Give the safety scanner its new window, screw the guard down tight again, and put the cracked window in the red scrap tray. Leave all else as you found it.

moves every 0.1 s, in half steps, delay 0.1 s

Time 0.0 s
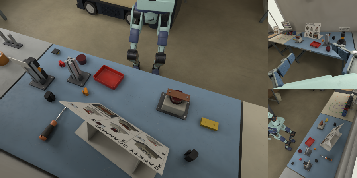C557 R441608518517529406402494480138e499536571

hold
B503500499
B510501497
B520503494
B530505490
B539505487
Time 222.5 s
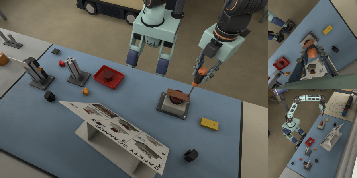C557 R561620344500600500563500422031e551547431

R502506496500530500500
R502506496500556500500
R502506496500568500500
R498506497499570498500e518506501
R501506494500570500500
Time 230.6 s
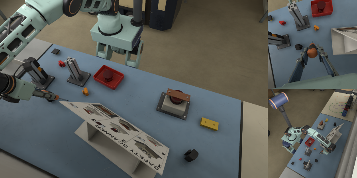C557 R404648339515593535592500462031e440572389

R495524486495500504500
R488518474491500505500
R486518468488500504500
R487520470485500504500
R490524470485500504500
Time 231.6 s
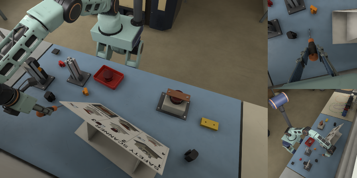C557 R399661326507598519592500462031e439576386

R491532479488500504500
R492532483486500505500
R493530485486500505500
R495532484489500506500
R496534485489500506500
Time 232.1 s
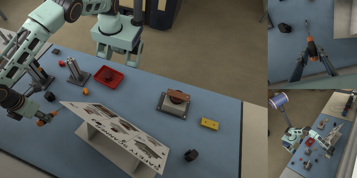C557 R396669321504600509592500461031e440576386

R497532487489500506500e513496497
R493530491490500503500e510498500
R494530492490500503500
R498528494491500505500
R499526496491498505500
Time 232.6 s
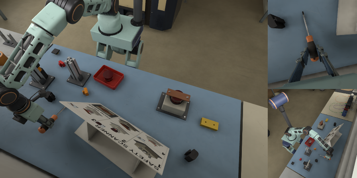C557 R395678319501600501592500461031e441577386

R500526497491500505500
R498526497492500503500
R502522499492500503500
R500520500492500503500
R499516498494500502500
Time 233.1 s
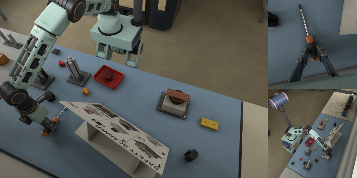C557 R395685318497600495592500462031e443576386

R498514497496500501500
R498512497
hold
R499512498498500501500
hold
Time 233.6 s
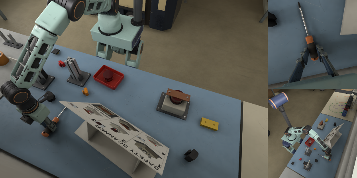C557 R395686318497600493592500462031e443575386

hold
R499512498500500500525
hold
hold
hold
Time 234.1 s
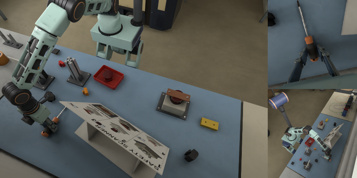C557 R395688318497600493592500462045e443576386

hold
hold
R500498500
R500494500
R500488500
R500474500
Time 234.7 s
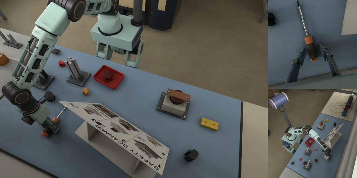C557 R395687318497600492592500462056e443575386

R500456500
R501440502
R502428506
R508426517
R516430533
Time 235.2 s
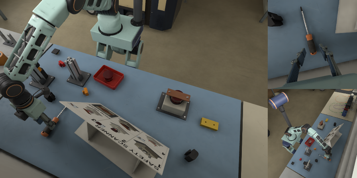C557 R395674318497600492592500462056e444569390

R525436552
R530444565
R526458556
R519474538
R507490519
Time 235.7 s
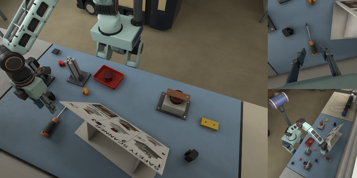C557 R401658331496600491592500462056e451552403

R502498506
hold
hold
hold
hold
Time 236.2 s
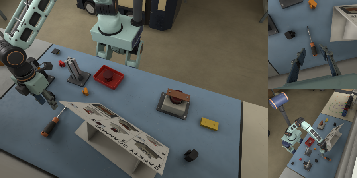C557 R402656334497600492592500462056e451550405

hold
hold
hold
hold
hold
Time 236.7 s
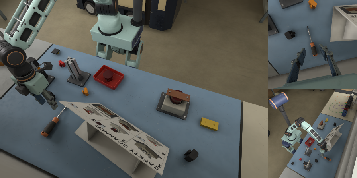C557 R402656334497600492592500462056e451551405

hold
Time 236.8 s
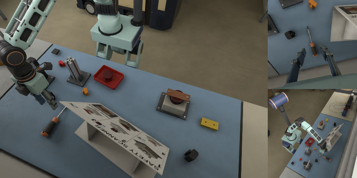C557 R402656334497600492592500462056e451551405

hold
hold
hold
hold
hold
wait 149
done
